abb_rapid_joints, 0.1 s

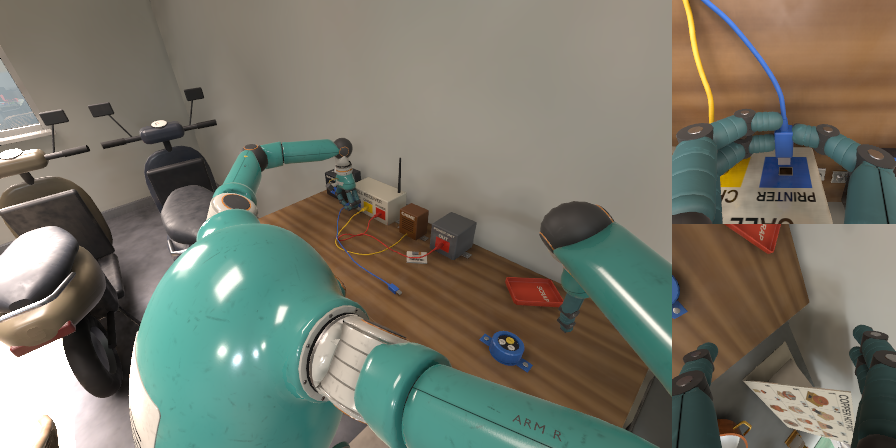R joints 61 111 -21 131 -100 77 -106, 469 -382 200, 59 -20 -78, 72 -30 62, 126, tips 0 -75 146, 12 74 147, -12 74 147. L joints 89 82 -66 87 96 -85 -66, 538 391 33, 1 -1 -100, 5 100 -1, 8, tips 0 14 129, 12 -9 129, -12 -13 131. Torso joints 420. Base. Camera -81 -408 622, 48 69 -55, 78 -61 -8
T_ROB_R: MoveAbsJ [61.1,111.4,-20.8,131.4,-99.7,76.7,-105.6], vmax, fine, tool0;
T_ROB_R: g_MoveTo 126.1;
T_ROB_R: Set_thumb [0.0,-74.9,145.6];
T_ROB_R: Set_index [11.5,73.7,146.7];
T_ROB_R: Set_middle [-11.5,73.7,146.7];
T_ROB_L: MoveAbsJ [89.0,81.9,-66.4,87.4,95.5,-85.2,-66.1], vmax, fine, tool0;
T_ROB_L: g_MoveTo 8.1;
T_ROB_L: Set_thumb [0.0,14.2,129.2];
T_ROB_L: Set_index [11.5,-9.2,129.4];
T_ROB_L: Set_middle [-11.5,-12.9,130.6];
Set_torso [419.9];
Set_base [0.0,0.0,0.0];

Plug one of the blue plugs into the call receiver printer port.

T_ROB_L: MoveAbsJ [89.2,81.0,-66.3,85.6,95.3,-85.5,-66.9], vmax, fine, tool0;
T_ROB_L: g_MoveTo 0.0;
T_ROB_L: Set_thumb [0.0,0.3,119.9];
T_ROB_L: Set_index [11.5,0.1,123.9];
T_ROB_L: Set_middle [-11.5,1.3,123.1];
